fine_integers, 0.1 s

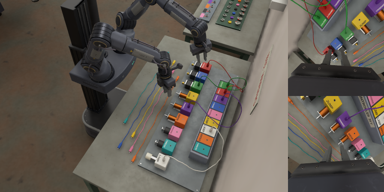R 516 -177 176, 20 -6 -98, 81 -55 20, 28. L 614 100 222, 23 10 -97, -76 -61 -24, 28. Base. Camera 762 -991 1262, -26 54 -80, 90 43 0
51601,-17743,17574,26310,14144,2222,2761,61400,10038,22215,-26517,12844,-2409,2761,0,0,0

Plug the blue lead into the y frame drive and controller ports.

49596,-22131,16499,25190,14946,400,2761,58090,9980,20745,-25369,13826,-714,2761,1,-1,1
